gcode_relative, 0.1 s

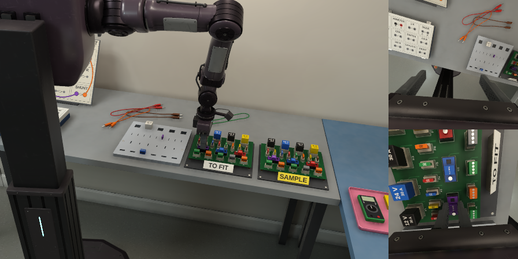R 201 -505 33, 0 -1 -100, -98 19 0, 17. L 303 -51 415, 0 0 -100, 0 -100 0, 110. Base. Camera -982 -421 824, 85 -3 -52, 0 -100 6

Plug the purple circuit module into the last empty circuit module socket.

T1 G91 G1 X0.0 Y0.0 Z-4.4 A0.0 B0.0 C0.0 S0.0
